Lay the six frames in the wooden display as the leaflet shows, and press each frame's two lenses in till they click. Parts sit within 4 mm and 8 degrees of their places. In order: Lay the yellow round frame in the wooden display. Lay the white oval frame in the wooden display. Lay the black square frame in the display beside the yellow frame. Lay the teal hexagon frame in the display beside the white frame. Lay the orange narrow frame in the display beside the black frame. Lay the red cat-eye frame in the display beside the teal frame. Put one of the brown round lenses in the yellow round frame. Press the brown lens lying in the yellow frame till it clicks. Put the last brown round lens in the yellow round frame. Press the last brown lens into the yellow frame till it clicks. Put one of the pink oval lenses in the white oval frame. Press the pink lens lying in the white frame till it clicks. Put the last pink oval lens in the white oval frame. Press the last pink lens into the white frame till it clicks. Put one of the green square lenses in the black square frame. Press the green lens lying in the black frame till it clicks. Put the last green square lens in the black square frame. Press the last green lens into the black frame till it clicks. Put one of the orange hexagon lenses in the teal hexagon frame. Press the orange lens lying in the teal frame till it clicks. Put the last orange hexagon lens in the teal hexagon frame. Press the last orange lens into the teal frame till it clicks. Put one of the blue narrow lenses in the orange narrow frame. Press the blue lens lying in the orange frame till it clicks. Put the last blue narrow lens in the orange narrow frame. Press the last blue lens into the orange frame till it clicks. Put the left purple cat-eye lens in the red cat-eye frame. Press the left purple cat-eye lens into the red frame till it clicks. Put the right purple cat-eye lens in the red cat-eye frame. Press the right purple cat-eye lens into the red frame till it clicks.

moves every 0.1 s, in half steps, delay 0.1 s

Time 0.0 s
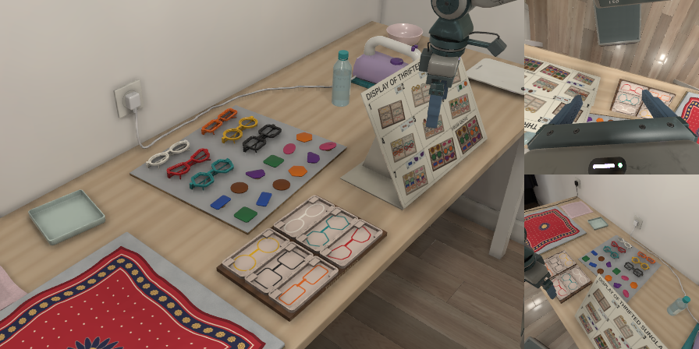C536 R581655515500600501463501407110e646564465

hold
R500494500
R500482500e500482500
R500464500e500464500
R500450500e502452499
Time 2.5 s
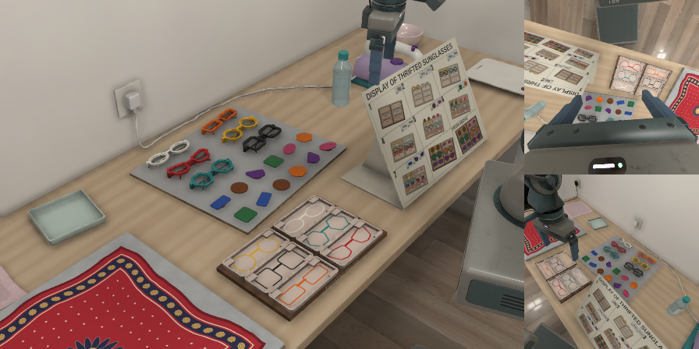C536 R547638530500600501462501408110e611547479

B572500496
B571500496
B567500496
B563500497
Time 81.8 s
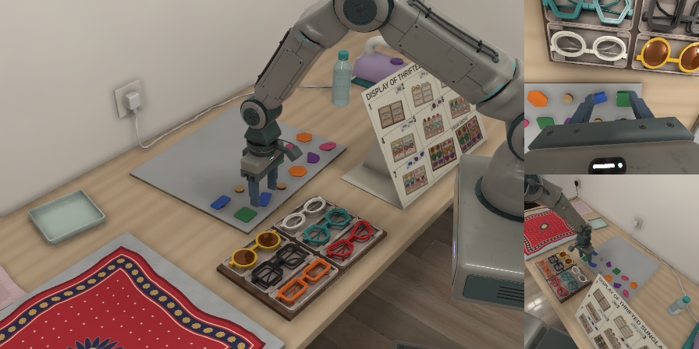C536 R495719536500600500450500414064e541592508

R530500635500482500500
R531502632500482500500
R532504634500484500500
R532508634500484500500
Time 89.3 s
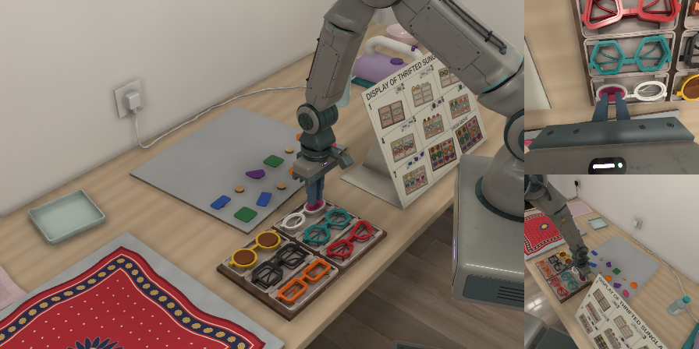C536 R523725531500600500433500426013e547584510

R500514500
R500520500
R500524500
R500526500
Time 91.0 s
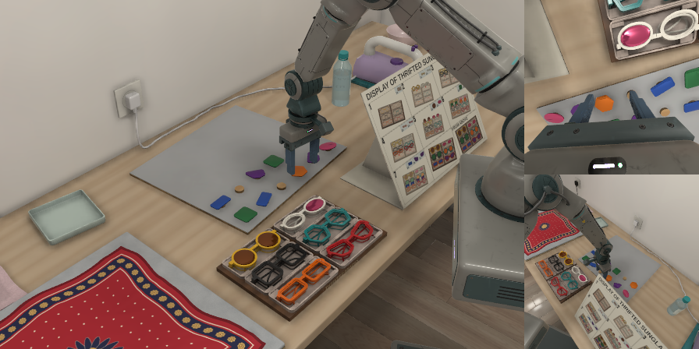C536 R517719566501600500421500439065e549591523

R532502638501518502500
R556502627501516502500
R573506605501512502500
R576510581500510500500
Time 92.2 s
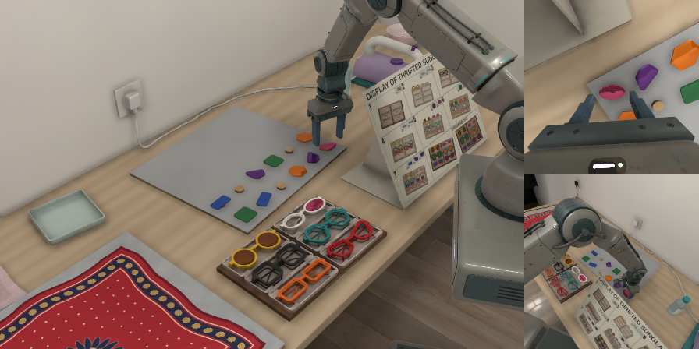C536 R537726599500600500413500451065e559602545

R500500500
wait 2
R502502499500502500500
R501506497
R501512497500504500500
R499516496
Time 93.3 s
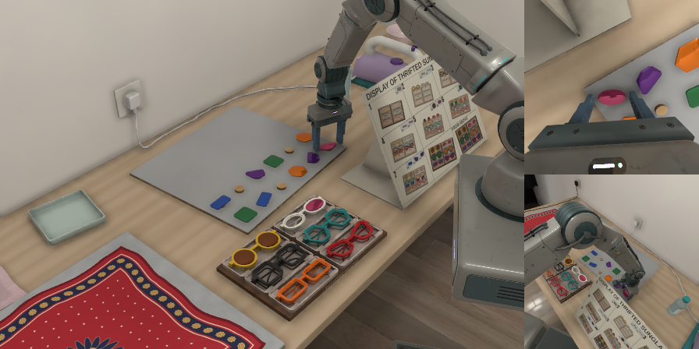C536 R537730599500600499412500453065e558605546

hold
R500500500500500500460
R500500500500500500460
R500500500500500500460
R500500500500500500490
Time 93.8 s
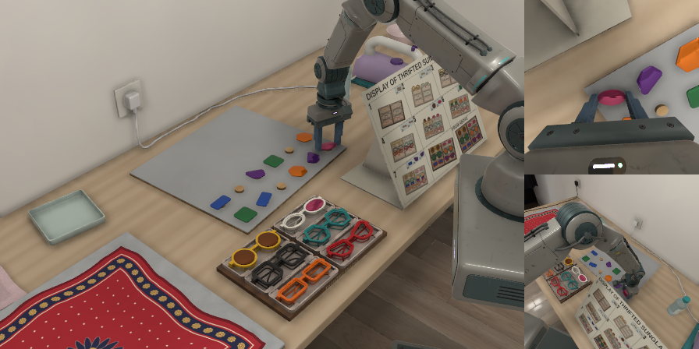C536 R537730599500600500412500453051e558605546

R500500500500500500490
R500500500500500500490
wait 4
R497484499
R491466494
R475446481500496500500
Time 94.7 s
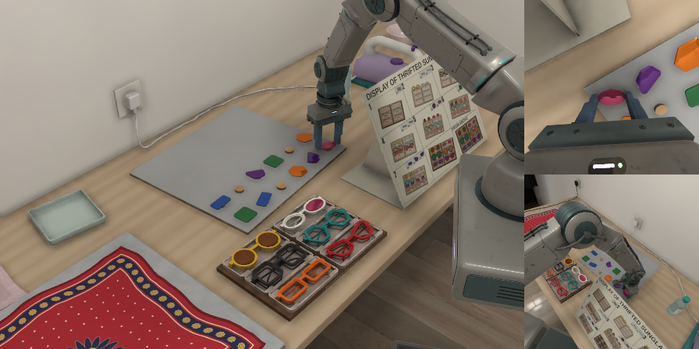C536 R536727598500600500412500453051e558603544

R455444463500494500500
R431458439500492500500
R422480415500488500500
R426494393500486500500
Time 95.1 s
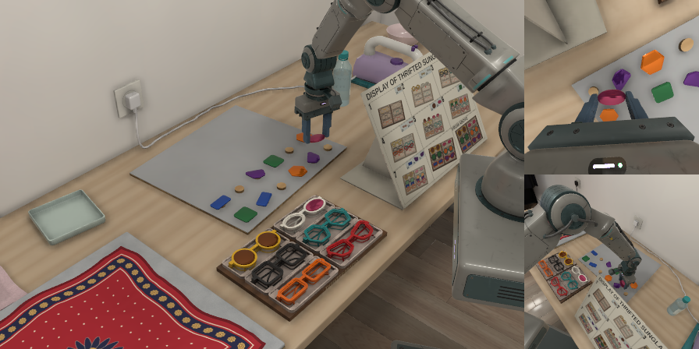C536 R524719587500600500415500448051e554596535

R438498382500484500500
R455500375500484500500
R470500372500486500500e475472425
R484500368500486500500
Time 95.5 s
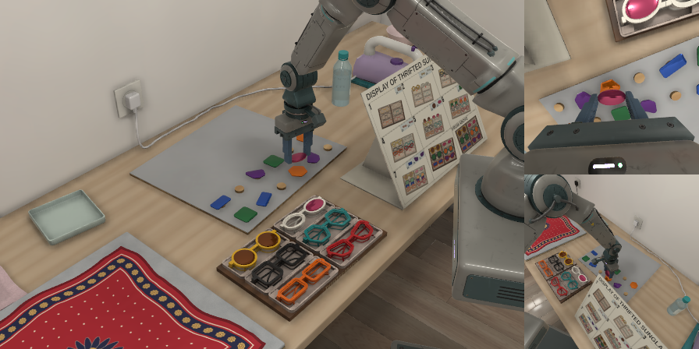C536 R513719562500600500421500439051e547591520

R491500365500486500500
R497500366499486498500
R498500370499486498500
R498502382499486498500
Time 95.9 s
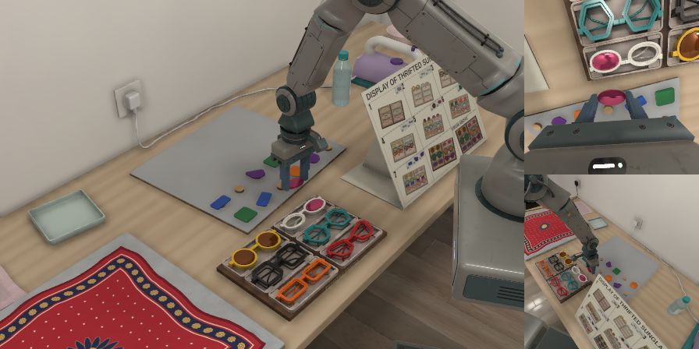C536 R511719535500600500428500431051e545585505

R500504398500488500500
R498510426
R496514452498496501500
R497516475
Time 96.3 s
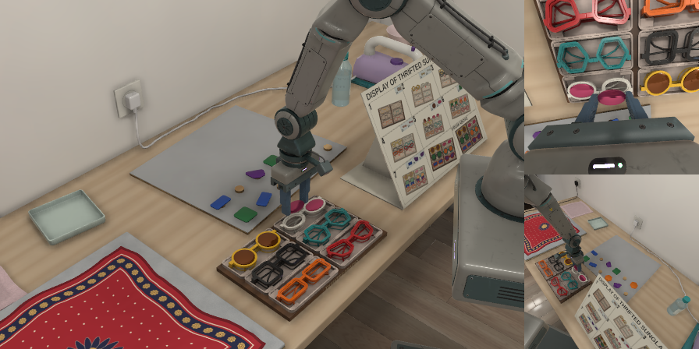C536 R511721518500600500432500427051e543584496

R499514491500498500500
R500512500
R500508500
hold
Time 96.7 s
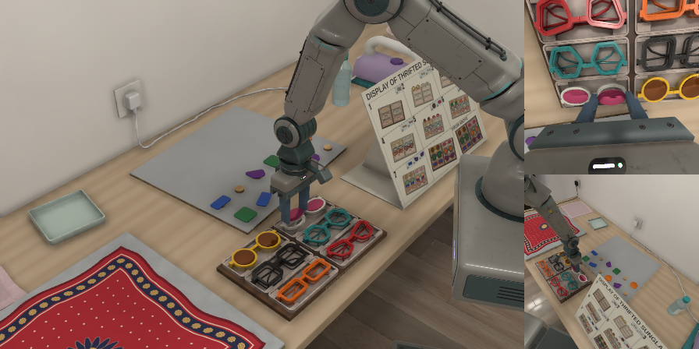C536 R510723517500600500432500426051e542585496

hold
hold
R498506501
R498512501500502500500
R498516501
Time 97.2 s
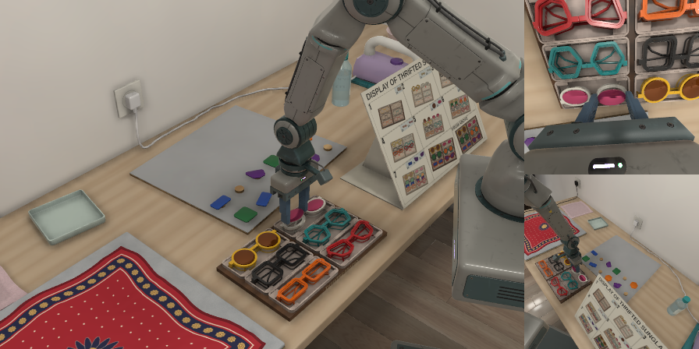C536 R510724517500600500432500426051e542586496

R498514501
hold
R501504502500500500510
R502502499500500500509
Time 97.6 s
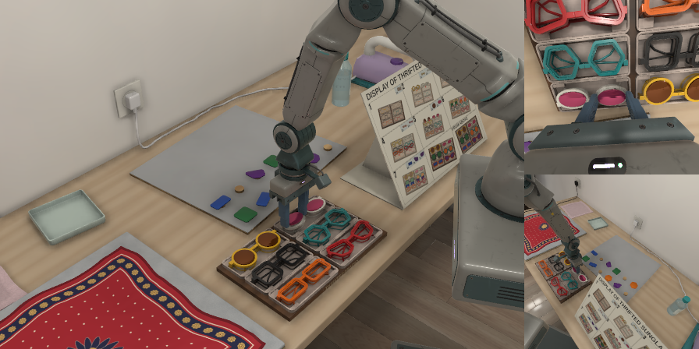C536 R510727518500600500432500427051e540588497

hold
R500500500
hold
hold
hold
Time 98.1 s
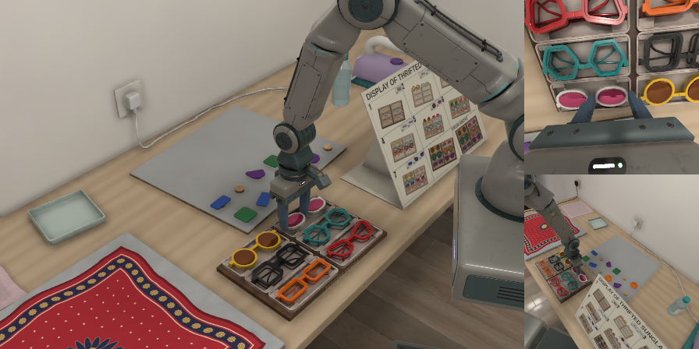C536 R510727518500600500432500427060e540588497

R500492500
R500486500
R500486500
R500490500500500500460
R500494500500500500460
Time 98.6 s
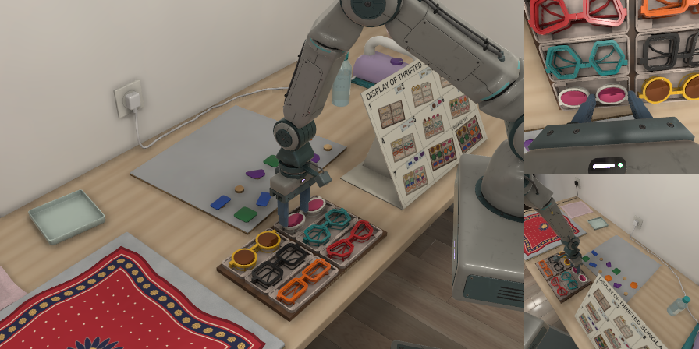C536 R510725517500600500432500427060e541586497

R500498500500500500460
R500504500500500500484
R500510500
R500516500
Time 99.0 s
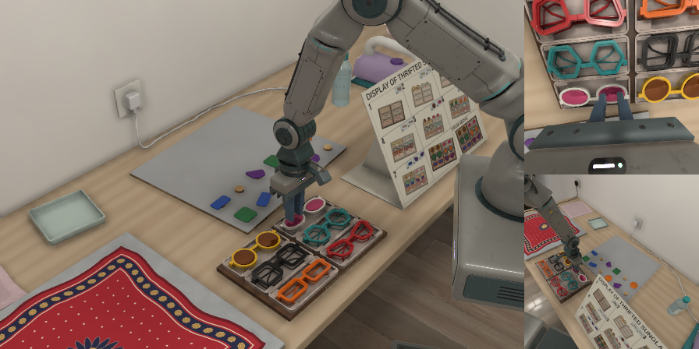C536 R510725517500600500432500427020e541587497

R500520500
R500522500
R500528500
R500528500
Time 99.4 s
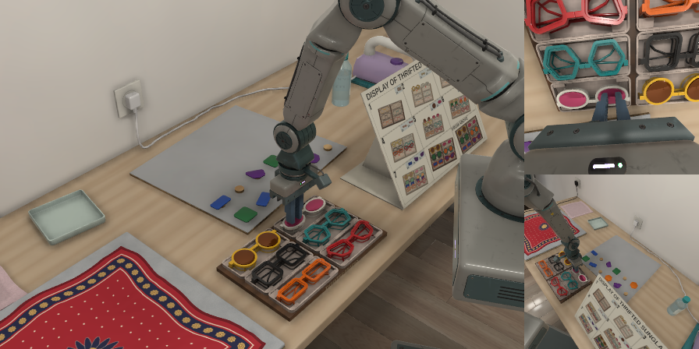C536 R510727518500600500432500427013e540588497

hold
hold
R502512499
R501494502
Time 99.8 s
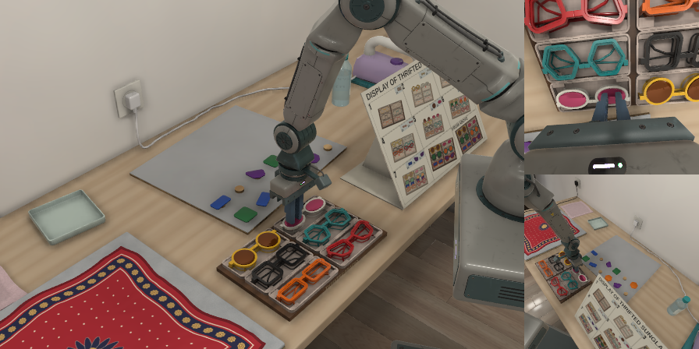C536 R510727518500600500432500427013e540588497

R498470511
R497450527500498500500
R491458557
R484480586500496500540
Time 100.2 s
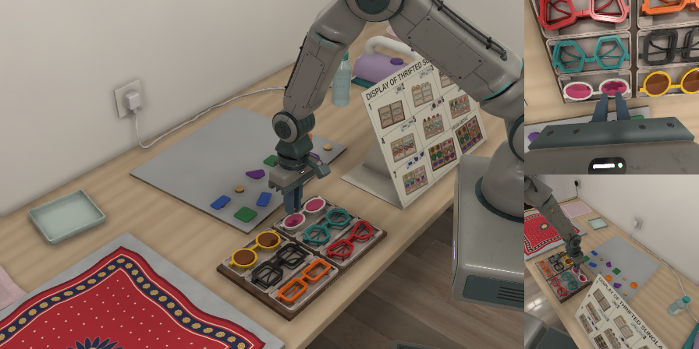C536 R509719523500600500432500426014e544584499

R478496612500494500540
R476500624500494500537
R478502630500494500500
R476504631500494500500
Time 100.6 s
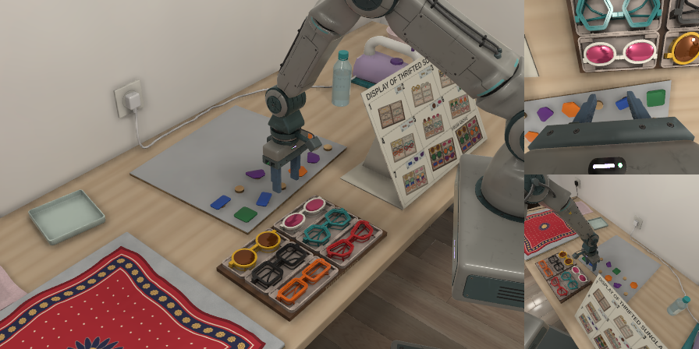C536 R505719548500600500435500424056e544590512

R477510628
R476516624501496502500
R480522609501494502500
R484524586
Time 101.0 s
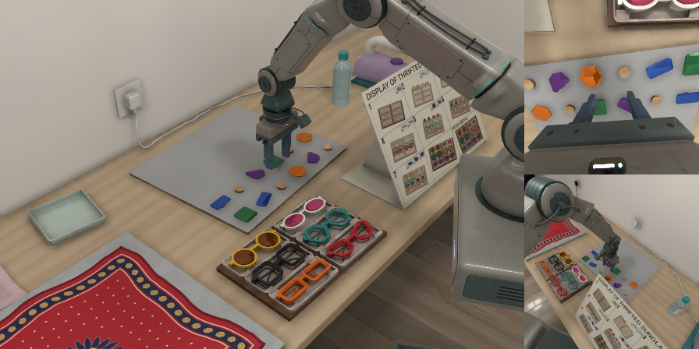C536 R501722573500600500438500421056e544602527

R488524557500498500500
R494520533
R497514517
R499508506
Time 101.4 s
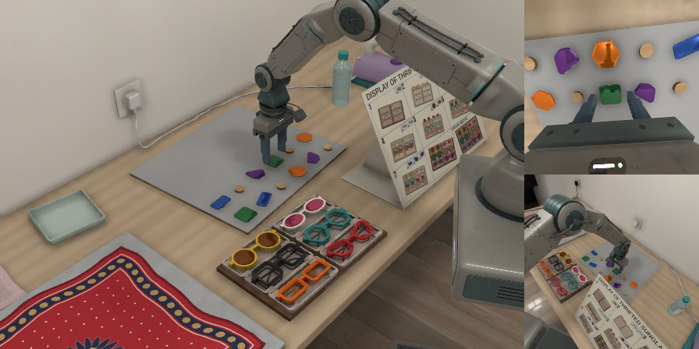C536 R500726581501600500439500421056e544609532

hold
hold
hold
hold
R498508501500498500500
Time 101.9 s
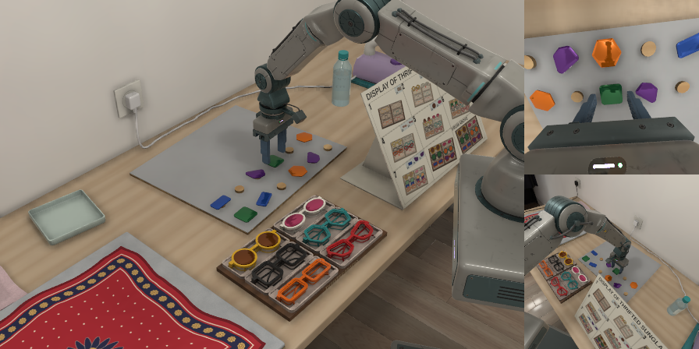C536 R500726581500600500439500421056e544610532

R498516501
R499520503500498500500
R498516501
R500510500
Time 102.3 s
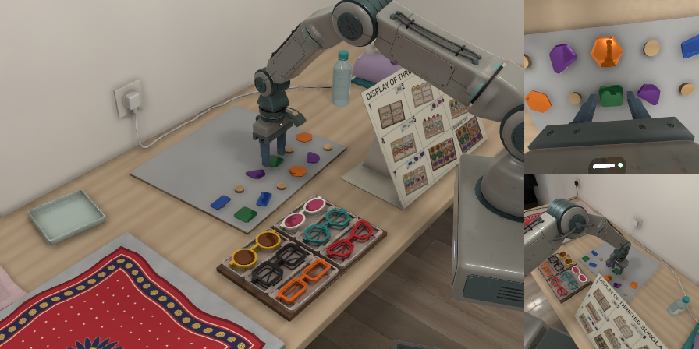C536 R500730582500600500440500420056e543612533

R500506500
hold
hold
R500498500500500500460
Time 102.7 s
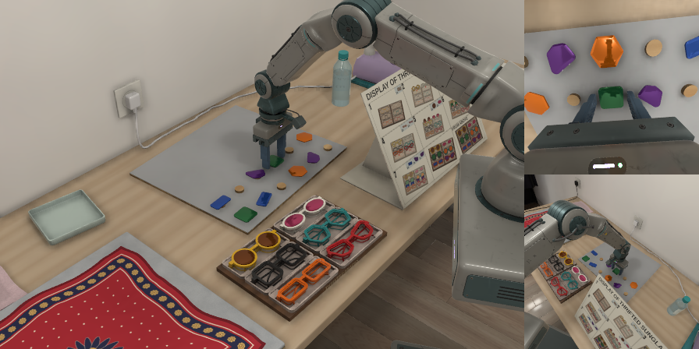C536 R500730582500600500440500420056e543613533

R500498500500500500460
R500500500500500500460
R500500500500500500490
R500500500500500500490
R500500500500500500490
hold
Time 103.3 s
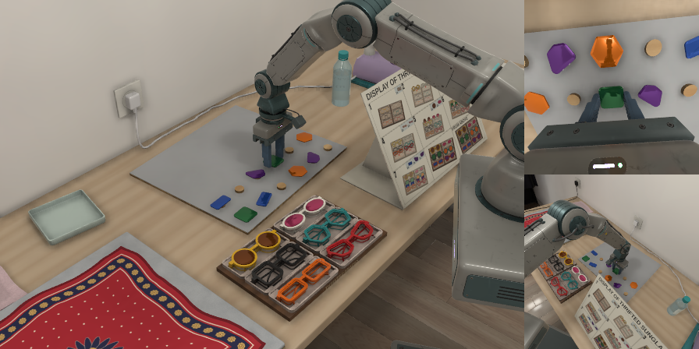C536 R500730582500600500440500420043e543613533

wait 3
R501484497
R500466490
R499446467
R498444438500502500500
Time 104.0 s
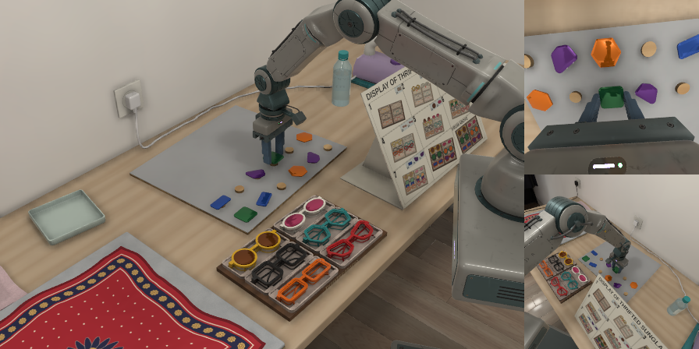C536 R500724579500600500440500420043e544607531

R497458405
R498480382500502500500e488446426
R499496369499504498500
R497500366
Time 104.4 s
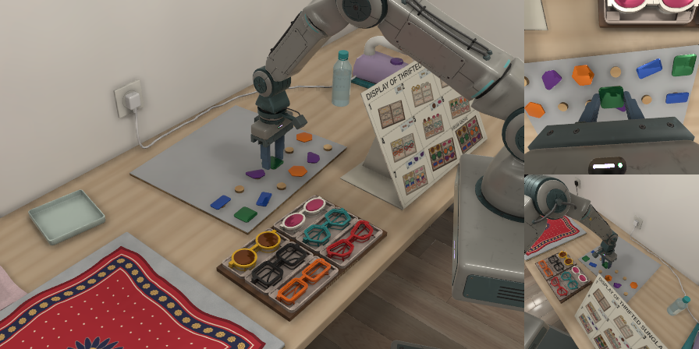C536 R499719557500600500438500421043e542595516

R497500366500504500500
R497498366500504500500
R498498363500504500500
R498500363
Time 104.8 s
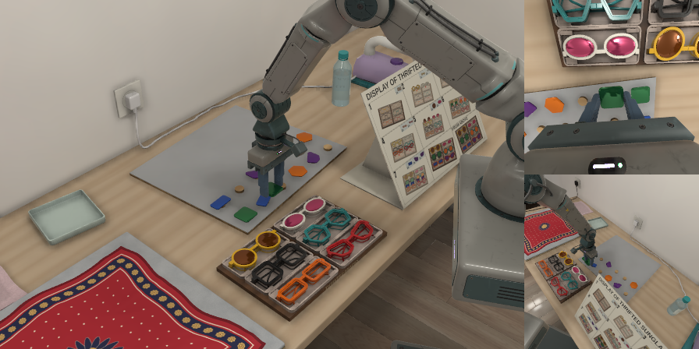C536 R497719529500600500436500423043e540589500

R499500365499504498500
R497500366499504498500
R497500366500504500500
R498500367
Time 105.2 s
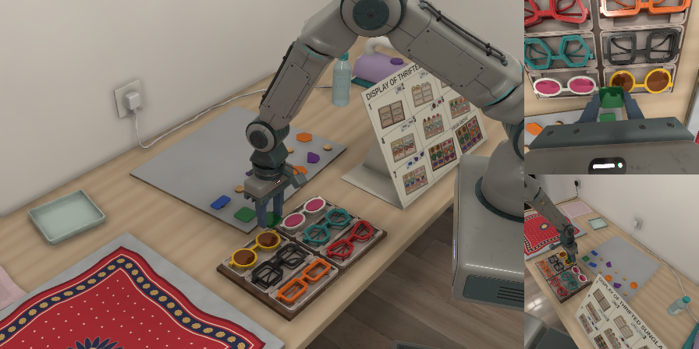C536 R496719501500600500434500425043e539586482

R499500379500502500500
R498504395
R498510423497502499500
R499514450
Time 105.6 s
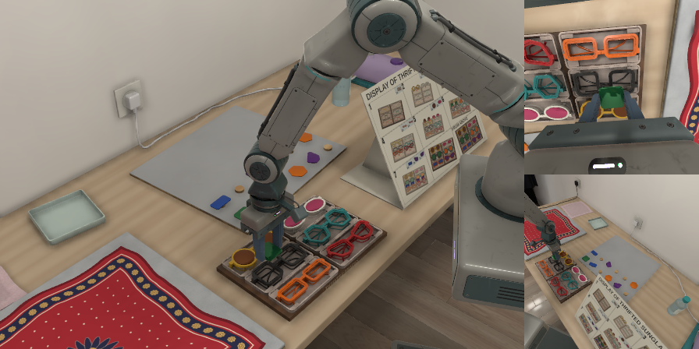C536 R495720479500600500433500426043e540586468

R498516477500502500500
R499516488
R501512497
R500506500
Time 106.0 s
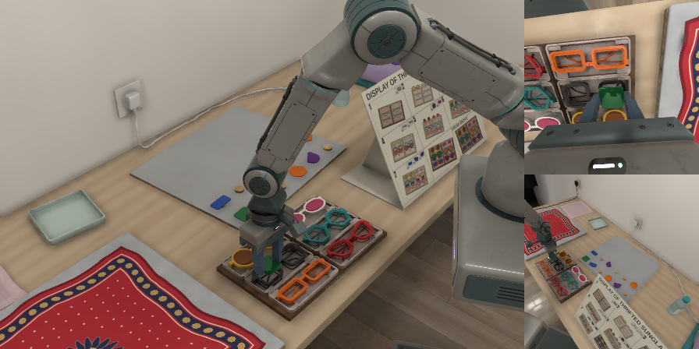C536 R495723476500600500432500426043e539589465

hold
hold
R500500500
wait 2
R500506500
R497512499
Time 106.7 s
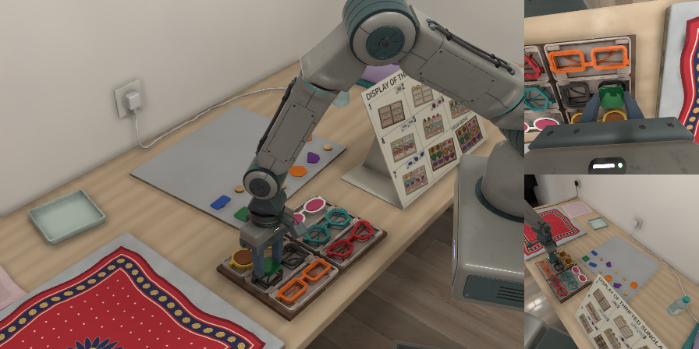C536 R495724476500600500433500426043e539589466

R497516499
R500516500
hold
R500504500500500500510
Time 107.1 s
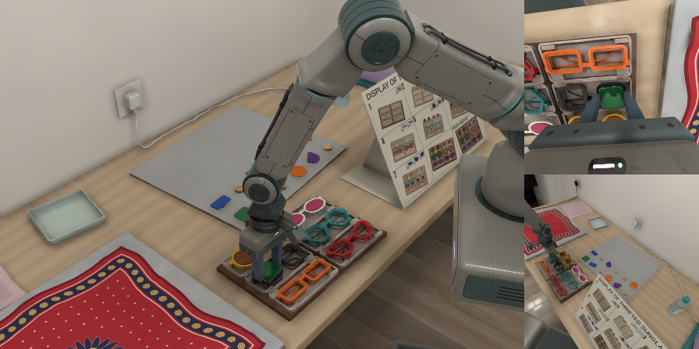C536 R495727476500600500433500426043e537591466

R498500501500500500509
hold
hold
hold
hold
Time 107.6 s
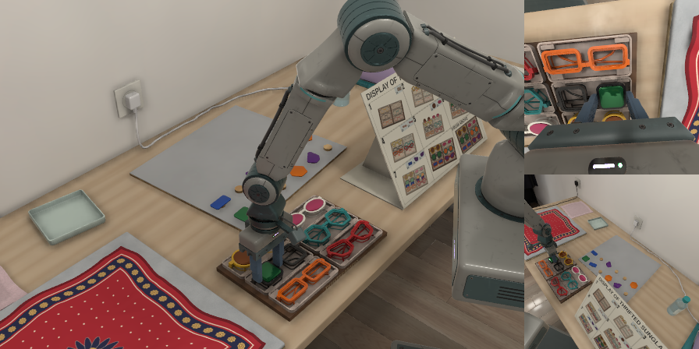C536 R495727476500600500433500426052e537592466

hold
R500494500
R500486500
R500484500
R500488500500500500462
hold
